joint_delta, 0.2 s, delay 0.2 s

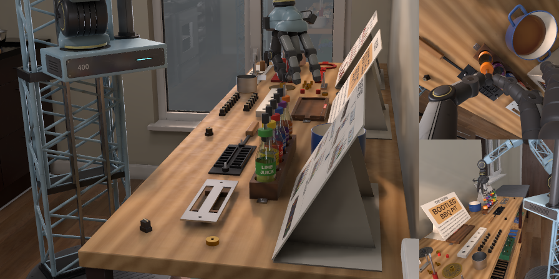R joints 8 43 54 100 -46 58 71, 663 326 221, 8 -2 -100, 99 -12 8, 9, tips 0 -17 175, 30 97 176, 0 15 177, -30 95 176. Torso joints 602. Base. Camera 1930 -724 546, -81 51 -30, 54 84 -3

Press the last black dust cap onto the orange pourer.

R500505492506494489501491t500515494i500500500m500477489r500500500 B500500500
